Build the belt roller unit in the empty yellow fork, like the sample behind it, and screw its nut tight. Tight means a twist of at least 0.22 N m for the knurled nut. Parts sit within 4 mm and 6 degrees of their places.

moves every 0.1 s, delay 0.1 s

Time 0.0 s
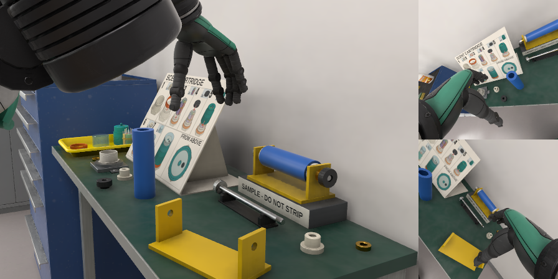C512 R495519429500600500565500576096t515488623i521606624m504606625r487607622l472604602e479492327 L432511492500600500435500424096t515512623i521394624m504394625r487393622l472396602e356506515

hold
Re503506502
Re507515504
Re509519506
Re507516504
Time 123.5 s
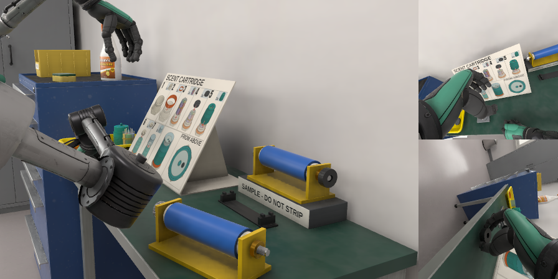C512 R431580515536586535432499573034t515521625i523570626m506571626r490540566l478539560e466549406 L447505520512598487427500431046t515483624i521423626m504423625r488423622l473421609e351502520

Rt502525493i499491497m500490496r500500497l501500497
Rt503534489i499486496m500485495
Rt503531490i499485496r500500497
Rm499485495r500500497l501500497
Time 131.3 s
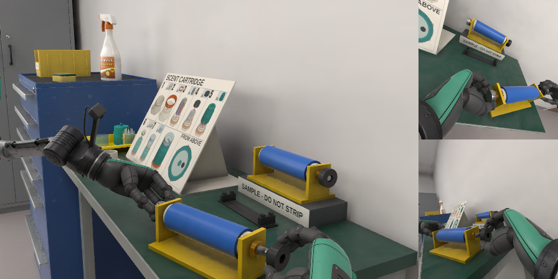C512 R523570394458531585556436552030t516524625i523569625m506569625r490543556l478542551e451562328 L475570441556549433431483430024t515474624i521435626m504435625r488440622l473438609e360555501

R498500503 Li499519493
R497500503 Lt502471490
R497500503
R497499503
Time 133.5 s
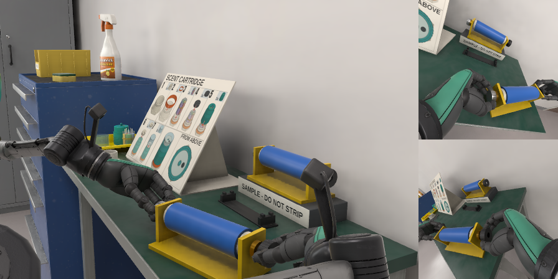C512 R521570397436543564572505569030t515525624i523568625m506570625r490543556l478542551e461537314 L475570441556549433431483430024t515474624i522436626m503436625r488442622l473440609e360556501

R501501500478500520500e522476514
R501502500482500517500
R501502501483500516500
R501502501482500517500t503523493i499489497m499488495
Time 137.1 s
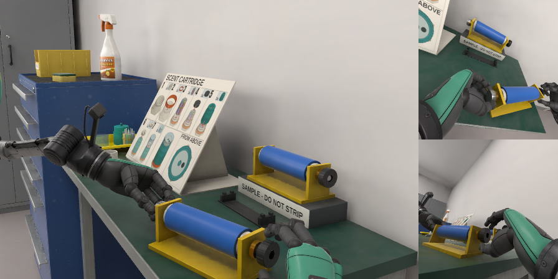C512 R520571396471519594527408528043t515518625i524576626m507576625r490540566l478539559e450569338 L475570441556549433431483430024t515474624i520435626m503436625r488442622l473440609e360556501

R500499501
Rt500504500i500497500m500497500
Rt500506500i500494500m500495500
Rm500495500
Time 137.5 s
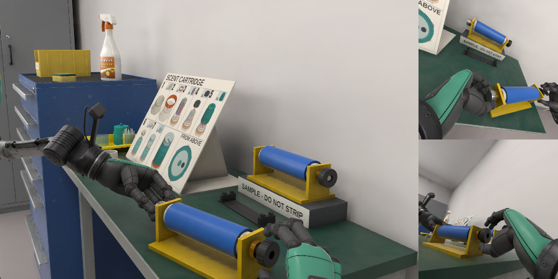C512 R520570396471519594526407527042t515518625i524576626m507576625r490540566l478539559e451569339 L475570441556549433431483430024t515474624i520435626m503436625r488442622l473440609e360556501

R499500500499500501500t500502500i500494500m500495500
Rt500500499i500494500m500495500
Ri500497500m500499500
R500499501498500502500t501513497i499495498m499495498r500500499l501500499
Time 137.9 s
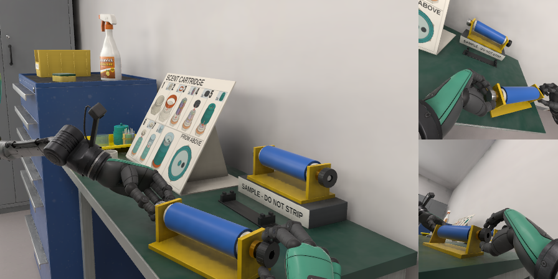C512 R520570396470519594527408528034t515521625i524570626m507571626r490540566l478539559e450569338 L475570441556549433431483430024t515474624i520435626m503436625r488442622l473440609e360556501

R500499501492500508500t502524494i498490497m499490496r500500497l501500498
R501498501484500515500t503532490i498486495m499486494
R502497501475500524500t502523494i498490497m500490496r500500497l501500497e494481464
R502496502468500532500r500500497
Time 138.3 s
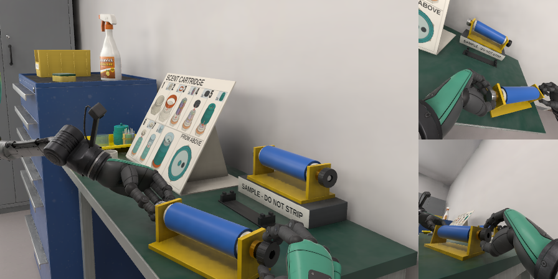C512 R520570396468526591536415538030t515524624i524568625m506570625r490540564l479539558e449567334 L475570441556549433431483430024t515474624i520435626m503436625r488442622l473440609e360556501

R503496502464500536500l501500497
R504497503463501536500t503525493i499488497m499488496r500500497e521445460
R504499504462501536500t504527491i499486496m499486495r500500497l500500498e532436470
R504500504463501535500t503529490l500500498e539434485
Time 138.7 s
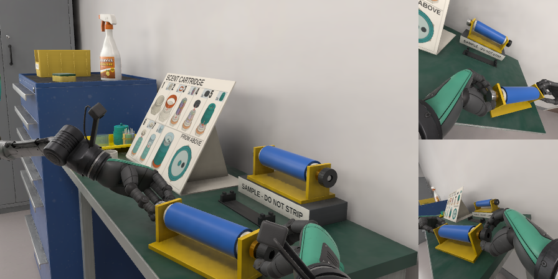C512 R520570397452545576562457565030t514524624i523569625m506570625r490540561l480539555e452551317 L475570441556549433431483430024t515474624i520435626m503436625r488442622l473440609e360556501

R503500503470500528500r500501497l500501498e535446498
R502501502479500520500m500486495
R501501502484500516500t503525492i498487497m500487496l500501499
R501501502484500515500t503527491i497486496m500486495r499501499l500501499
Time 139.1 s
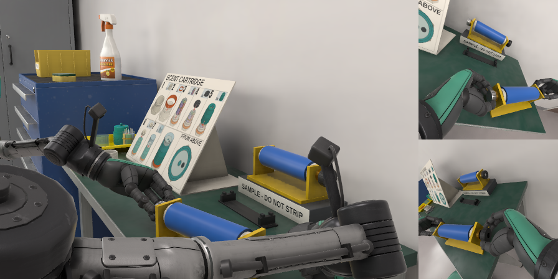C512 R521570397431549553568518571030t515525624i525569625m506570625r491541558l479540552e466530315 L475570441556549433431483430024t515474624i520435626m503436625r488442622l473440609e360555501

R501501501484500515500t503528490
R501502501484500515500r499501499l500501499
R501502501483500516500i498485496r500501499
R501502501483500516500
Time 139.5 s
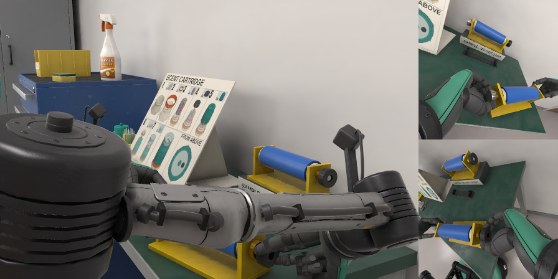C512 R521570398420543542560551562030t515525624i524569625m507570625r490542557l479541551e473524320 L475570441556549433431483430024t515474624i520435626m503436625r488442622l473440609e360555501

R501502501482500516500
R501503501482500517500 Lt500472490m501509497
R501503501481499518500
R501502501486499514500
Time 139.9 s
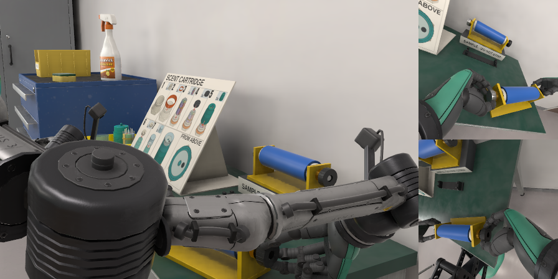C512 R521570398411532533545577546030t516525624i524569625m507570625r490542556l478541551e478531330 L475570441556549433431483430024t515474624i520435626m503436625r488442622l473440609e360555501

hold
L500500499
hold
hold
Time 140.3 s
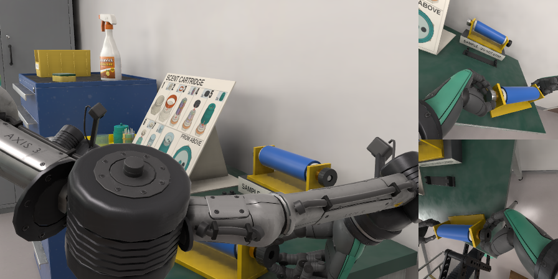C512 R521570398408525529535587535030t515525624i524568625m507570625r490542556l478541551e481533338 L475570441556549433431483430024t514474624i520435626m503436625r488442622l473440609e360555501

hold
Re498506501
Re498510502
R500500499501500499500t501516496i499492498m499492497
R500500499503500497500t500501500i500499500m500499500
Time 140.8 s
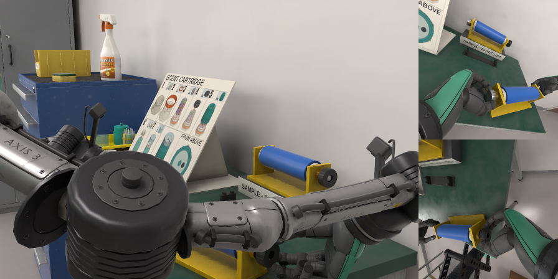C512 R521570398408525529535587536030t515524624i524568625m507570625r490542556l478541551e481535338 L475570441556549433431483430024t515474624i520435626m503436625r488442622l473440609e360556501

R500499498508500492500t500499500i500501500m500501500
R499498498517500484500t500499500i500502500m500502500e484499472
R498497497524500477500t499499500i500502500m500502500
R497497498527499474500t499498500i500502500m500503500
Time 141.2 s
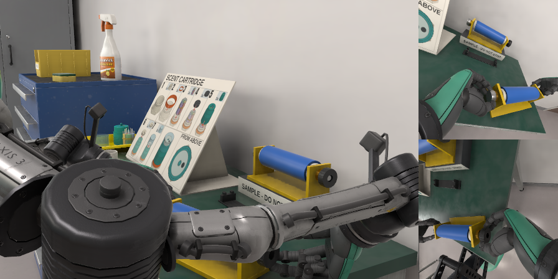C512 R521570398412534534547574548035t516521624i525571625m507572625r490542556l478541551e478535333 L475570441556549433431483430024t514474624i520435626m503436625r488442622l473440609e360556501

R497496499527499473500t499495500i499505500m500504500r500498502l500499502
R497496499529500472500t500496500i499505500r500498506l500498505e467521477
R497497497535500467500i499503500
R497499495540500462500
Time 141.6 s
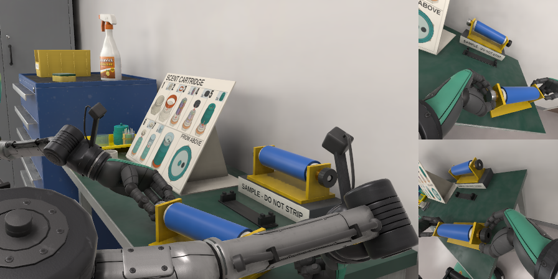C512 R521570398428548549566529569043t515518624i524576625m507576625r490540560l478540554e467537319 L475570441556549433431483430024t514474624i520435626m503436625r488442622l473440609e360556501

R496500494543501459500r500500502l500500502
R496501495544501458500r500500502
R496503496544500458500r500500502l501500502
R497504497543499459500r500500502e495535550
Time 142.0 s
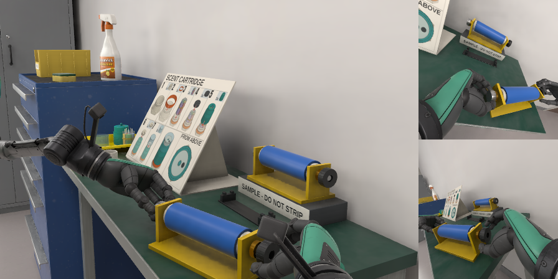C512 R520570396456544578560450562044t516517624i524576625m507576625r490540563l478539557e448561325 L475570441556549433431483430024t514474624i520435626m503436625r488442622l473440609e360555501

R498504499536499465500r500500502l501500502e507520544
R499503500527500474500r500500502l500500502e513509534
R499500501516500486500
hold
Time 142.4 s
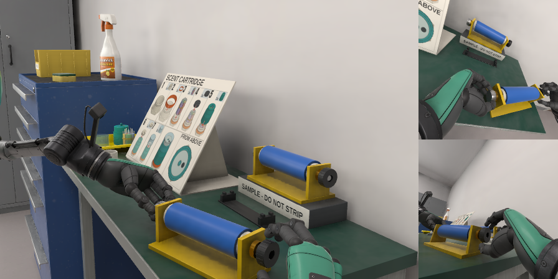C512 R520571396470521593528409529044t516517624i524576625m507576625r490540565l479539559e449571342 L475570441556549433431483430024t514474624i520435626m503436625r488442622l473440609e360556501

R500499500501499499500
hold
hold
Rt499503500i500497500m500497500
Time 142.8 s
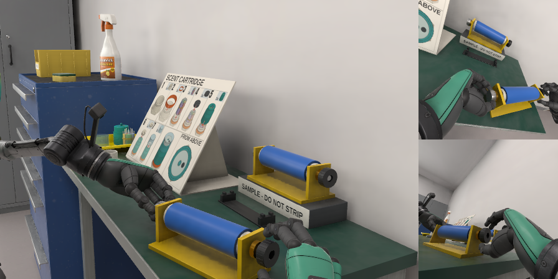C512 R520570396470519593526407527044t516517624i524576625m507576625r490540566l479539559e450571345 L475570441556549433431483430024t514474624i520435626m503436625r488442622l473440609e360556501

R499499501t499505500i500495500m500495500
Ri500495500
R499500500499500501500t500504500i500495500m500495500
R500500500t500499500i500495500m500495500
R500500500498500502500i500495500m499500500
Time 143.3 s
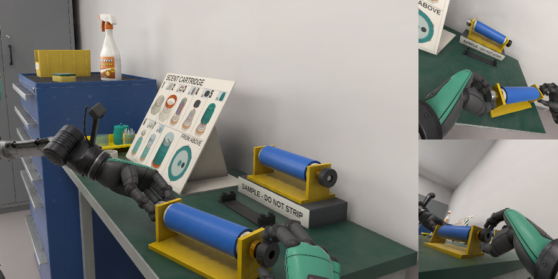C512 R520570397470519593526408528035t515521624i524571625m507571625r490540566l479539559e450571344 L475570441556549433431483430024t514474624i520435626m503436625r488442622l473440609e360556501

R500499500492500507500t501506499i500497499m499497499
R501498501484500515500t502519496i499493498m499492497r500500498l500500498
R502497501475500525500t503528492i498488496m500487495r500500497l501500497
R502497502468501532500i498488496m500487495e495479456
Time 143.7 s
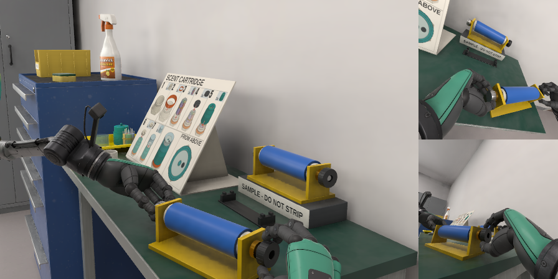C512 R520570397467527591535414538032t515523624i524568625m506570625r490540566l479539559e448571341 L475570441556549433431483430024t514474624i520435626m503436625r488442622l473440609e360556501

R503497503464501535500t501520494i498489497m500489496r500500497l501501497
R503497503462501536500t502522494i498488497m499488496r500500497
R504499504462501537500t502525492i498487496m499486495l500500498
R504500504463501536500t502527491i498486496r500500497l500500498
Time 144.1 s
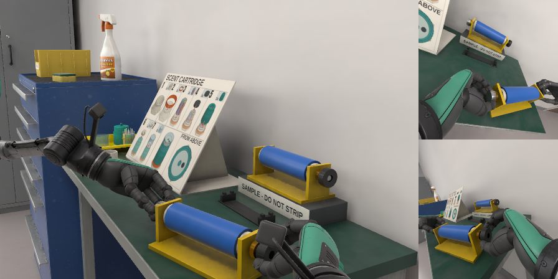C512 R520570397450547572565465568030t515524624i524568625m506570625r490540562l479540555e450559324 L475570441556549433431483430024t514474624i520435626m503436625r488442622l473440609e360556501

R503501504464500535500l500500498e543444490
R503502504466500533500r500501497l500501498
R503503503469500530500l500501498
R502503501472501526500e530484524
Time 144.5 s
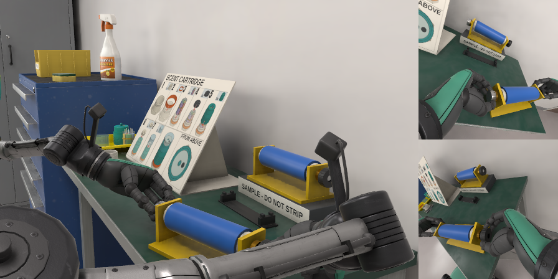C512 R521570398425546548565534568029t515524624i524568625m506569625r490540559l479540553e466538319 L475570441556549433431483430024t514474624i520435626m503436625r488442622l473440609e360556501

R502503501474501524500r499501499l500501499
R501503501476500523500
R501503501478499521500
R500502501484499514500r500501499 L500500500
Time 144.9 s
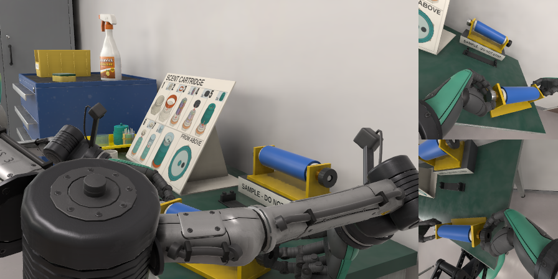C512 R521570398412532534546576547029t515524624i524568625m506569625r490541557l478542551e477535331 L475570441556549433431483430024t514474624i520435626m503436625r488442622l473440609e360556501

hold
R500500500
R500500500500499500500
hold
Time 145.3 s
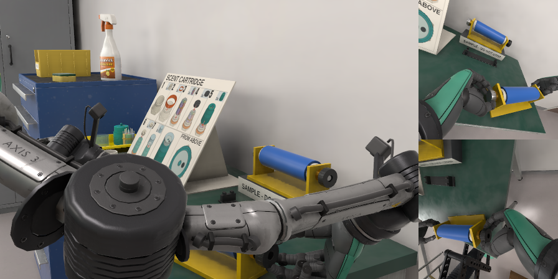C512 R521570398408525530535587535029t515524624i524568625m506569625r490542556l478542551e480536338 L475570441556549433431483430024t514474624i520435626m503436626r488442622l473440609e360556501

hold
R500500500503500498500t502524493i499488497m500487495r500501499
R501499499506500494500t501511498i499495499m500494498
R500499498514500487500t500499500i500501500m500501500r500499500
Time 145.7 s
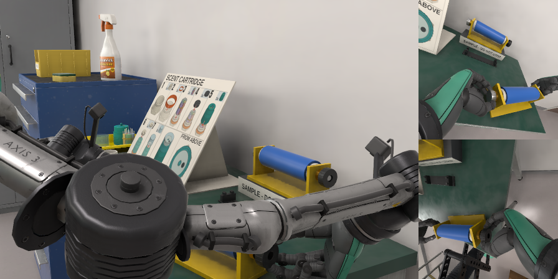C512 R521570398408526529535586536030t514524624i524568625m506569625r490542556l478542551e480536338 L475570441556549433431483430024t514474624i520435626m503436626r488442622l473440609e360556501

R499498498522500479500r500499500
R498497498525500476500t499499500i500502500m500502500e478484458
R498497499525499475500t498499500i500502500m500503500e477488464
R498497500525499476500t499498500i500504500m500504500
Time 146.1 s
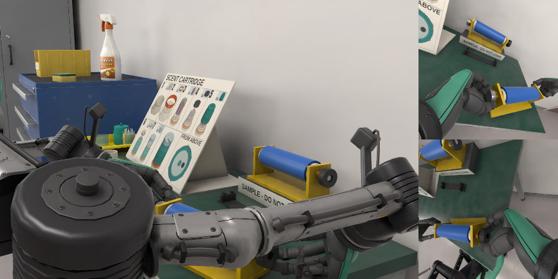C512 R521570397416539537554564555034t516521624i524570625m506571625r490542556l478542551e474532325 L475570441556549433431483430024t514474624i520435626m503436626r488442622l473440609e360556501

R497497500528500474500t500496500i500506500m500504500r500499502l501498502e467527481
R496497497535500467500i500504500r500499506l501497503
R496499494541501460500r500499505l500498505 Lt502472490m501509496
R496500494544501457500t501500500l500499504
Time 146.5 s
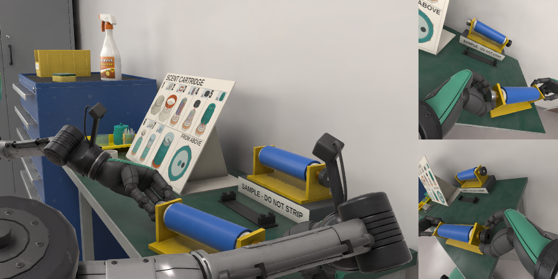C512 R520570398432550554568515572043t515517624i524575625m506575625r490541558l479540553e462541317 L475570441556549433431483430024t514474624i520435626m503436626r488442622l473440609e360555501

R496502495545500457500t500501500r500500502e466561538
R496503497545499457500r500500502l501500502e483549550
R497504498542500460500r500500502e498535553
R498503500536500466500r500500502l500500502e510520547
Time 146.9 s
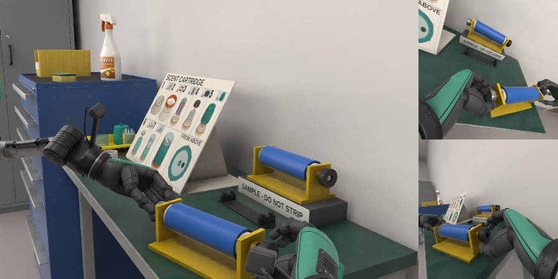C512 R520570396460539583553436556043t515518624i524575625m506575625r490541562l479539557e447565329 L475570441556549433431483430024t514474624i520435626m504436625r488442622l473440609e360556501

R499502500526500476500r500500502
R499501501514499487500r500500502
Rl500500501
hold
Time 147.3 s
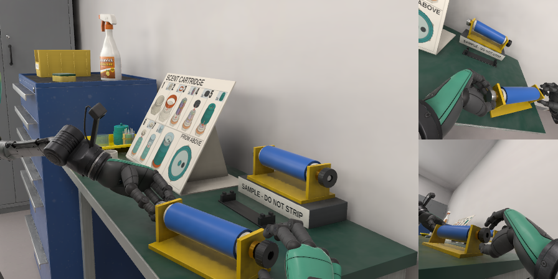C512 R520571396471518594524406525043t515518624i524575625m506575625r490541565l478539559e450571343 L475570441556549433431483430024t514474624i520435626m504436625r488442622l473440609e360556501

hold
Rt500505500i500496500m500495500
hold
R500500500499500501500t500505500i500496500m500495500
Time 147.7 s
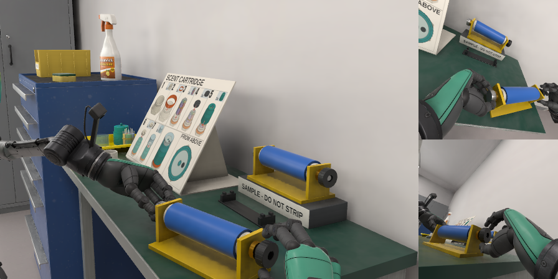C512 R520571396470517594524406525039t515520624i524573625m506573625r490541566l478539560e451571344 L475570441556549433431483430024t514474624i520435626m504436625r488442622l473440609e360556501

Rt500499500i500496500m500495500
R500499500t500499500i500496500m500495500
R500499500498500502500i500496500m501500500
R500499501492500508500t501508499i499498500m500497499
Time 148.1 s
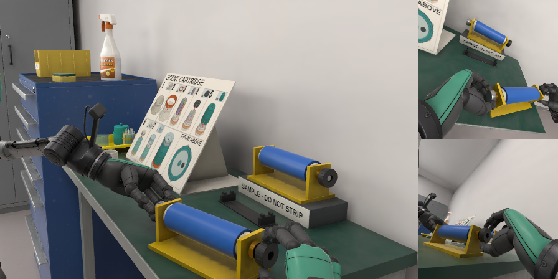C512 R520570396470518594525406526034t515520625i524569625m506569626r490541566l478539560e451571343 L475570441556549433431483430024t514474624i520435626m504436625r488442622l473440609e360556501

R500498501484500515500t501520496i499494499m500492497r500500498l501501498
R501497501474500525500t502527492i498489497m499487495r500500497
R502496502466501533500t502521494i499491497m500490496l501501497
R503495503462501537500t502523494i499488497m500487496r500500497e505464451
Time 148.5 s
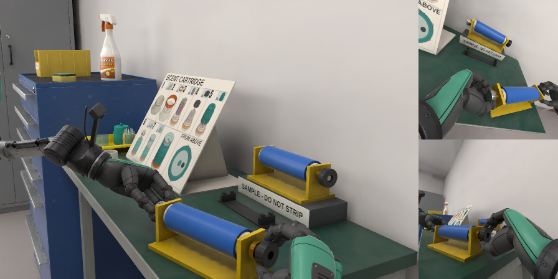C512 R520570397463534586546426549031t515523624i524569625m506569625r490541563l479540558e447569336 L475570441556549433431483430024t515474624i520435626m504436625r488442622l473440609e360556501

R504496503462501537500t502525493i498487497m500486495r500500497l500500498e519452454
R504497504462501537500t503529491i498486496m499485494l500500498
R504498504462501537500t503531490m499485494r500500497l500500498
R504499504466500533500i498486496l500501498
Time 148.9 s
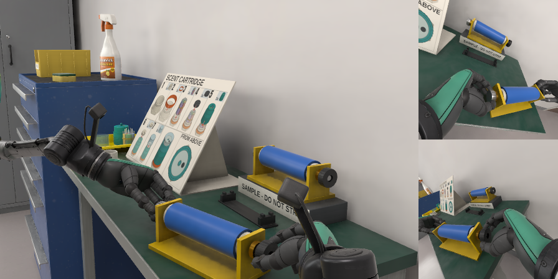C512 R520570397440550563569492572030t514523624i524568625m506568625r490541561l479540555e454552319 L475570441556549433431483430024t515474624i520435626m504436625r488442622l473440609e360556501

R503500504470500528500t504531490r500501497l500501498
R502500503473500526500
R502500501474500524500l500501498
R503501501476500522500t505531490r499501498
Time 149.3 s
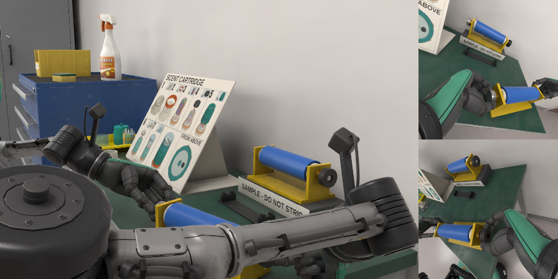C512 R521570398423545545563542565030t513523624i524567625m505568625r490541558l478541553e469533319 L475570441556549433431483430024t515474624i520435626m504436625r488442622l473440609e360556501

R503501501477500521500
R502501501478500521500
R502501501478500520500
R501501502484500515500
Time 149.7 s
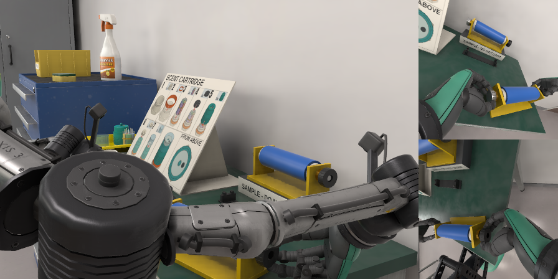C512 R521570398410529532541581542030t514523624i524568625m505568626r490542556l478542551e478533331 L475570441556549433431483430024t515474624i520435626m504436625r488442622l473440609e360556501

hold
R500499500
hold
Rt504527491i498487496m500486494r500501500l500500499
R500499500501499499500t502513498i499494499m500493498l500500499
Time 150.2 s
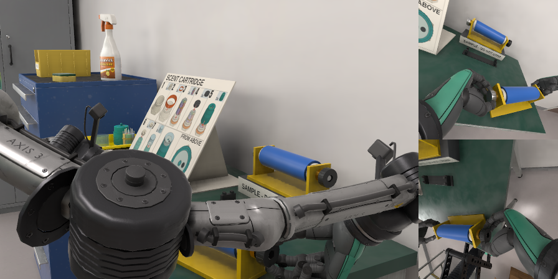C512 R521570398407524529533588533030t514523624i524568625m505568626r490542556l478542551e481535339 L475570441556549433431483430024t515474624i520435626m504436625r488442622l473440609e360556501

R500499500503499497500t500499500i500501500m500501500r500499500l500500501
R500498500509500491500r500499500l500500501
R499497499517500484500t500498500i500501500m500501500
R498497497520500480500t500498500i500502500m500501500
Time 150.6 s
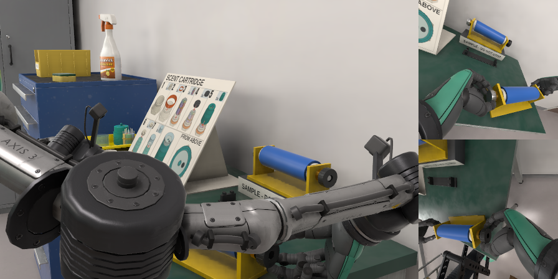C512 R521570398409529531540582541034t514521625i524570625m505570626r490542556l478542552e480535336 L475570441556549433431483430024t515474624i520435626m504436625r488442622l473440609e360556501

R498498497521500480500t500497500i500504500m500503500e483481464
R498498498520500480500t500495500i500507500m500506499r500500503l501498503
R498498499520500480500t501497500m501505499r500499504l501499502e482487473
R497498500522500479500t501499500i500502500m501503499r500499507l501498505
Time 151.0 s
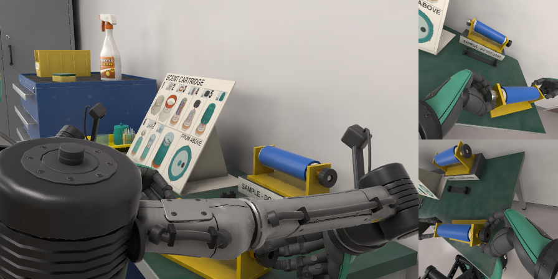C512 R521570397419543541559553561042t514518625i524575625m505575626r490541558l478540553e474528322 L475570441556549433431483430024t515474624i520435626m504436625r488442622l473440609e360556501

R497499499523500478500l500500503
R497499497524501477500r500500504l500500503
R497499495529500473500r500500502l500500502
R497500495534500468500r500500502
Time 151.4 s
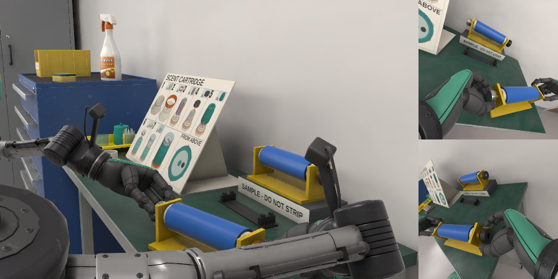C512 R520570398435550556569510571044t515518625i524576625m506576625r490541564l478540557e463535315 L475570441556549433431483430024t515474624i520435626m504436625r488442622l473440609e360556501

R496501496537500465500
R496502497537500464500l501500501
R496504499537499464500r500500501e485547543
R496504500537499464500l501500501e498535548
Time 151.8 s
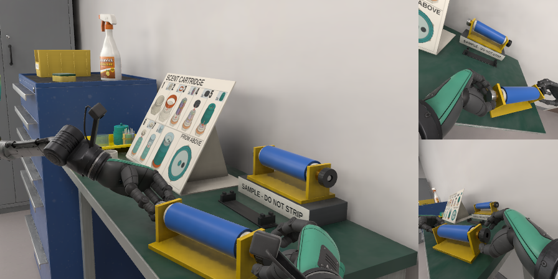C512 R520570396459542581557443559044t515518625i524576625m506576625r490541565l478540559e448559322 L475570441556549433431483430024t515474624i520435626m504436625r488442622l473440609e360556501

R497504501533499469500e508523545
R498502501526499475500e513512537
R499502501516499485500
hold
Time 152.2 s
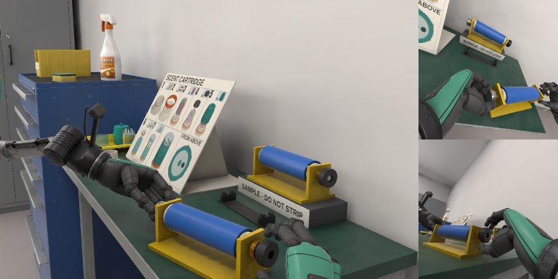C512 R520571396471519594526407527044t515518625i524576625m506576625r490541566l479539559e449569339 L475570441556549433431483430024t515474624i520435626m504436625r488442622l473440609e360555501

hold
R499499501500499500500
Rt500502500i500498500m500499500
Rt500506500i500495500m500495500
Ri500495500
